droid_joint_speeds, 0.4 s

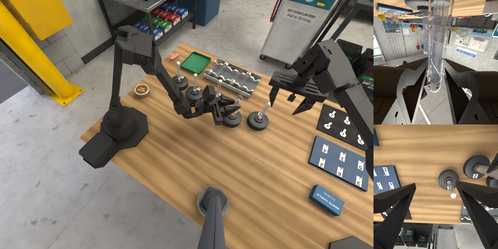R joints 55 41 32 0 112 54, 356 -52 1049, -4 -7 -100, -1 100 -7, 66. L joints 53 23 137 3 -73 -1, 356 93 962, 64 -76 6, 77 64 -1, 20. Camera -103 37 1503, 43 28 -86, 54 -84 0

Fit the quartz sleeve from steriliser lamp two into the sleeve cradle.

[0.00, 0.00, 0.00, 0.00, 0.00, 0.00, 0.00, 0.00, -0.18, 0.01, 0.00, 0.17, 0.00, 0.74]
